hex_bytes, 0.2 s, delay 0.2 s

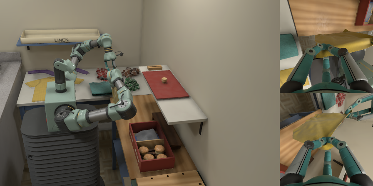R -120 857 1667, 0 61 79, 58 -65 49, 0, tips 0 -6 147, 5 2 148, -4 8 149. L -163 861 1862, 22 94 -26, 64 -34 -69, 0, tips 0 5 148, 6 -3 149, -8 -5 148. Base. Camera 1156, 2 49 87, 100 -4 0

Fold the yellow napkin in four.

800800800800800800C288008008008008008008008008008087FB7FC8217FE806C25800800800800800800800800800800800800
